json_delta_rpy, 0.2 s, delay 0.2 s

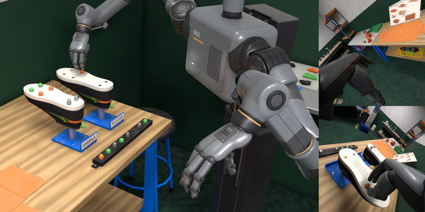R 377 -551 214, 0 0 -100, 65 76 0, 18, tips 10 27 122, 25 59 123, 6 64 124, -13 42 57. L 414 471 382, 0 0 -100, -100 0 0, 96, tips 17 13 122, 29 -106 123, 6 -107 125, -18 -107 121. Base. Camera 880 1077 978, -42 -77 -49, -89 45 5

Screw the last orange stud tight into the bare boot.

{"right": {"position": {"x": 1.1, "y": 1.1, "z": 0.8}, "rotation": {"roll": 0.0, "pitch": 0.0, "yaw": 0.2}, "grip": 0.26, "thumb": {"thumb_x": 0.8, "thumb_y": 1.0, "thumb_z": 0.0}, "ring": {"ring_x": 0.1, "ring_y": -1.0, "ring_z": 2.9}}, "left": {"position": {"x": -0.8, "y": 0.6, "z": 0.2}}}
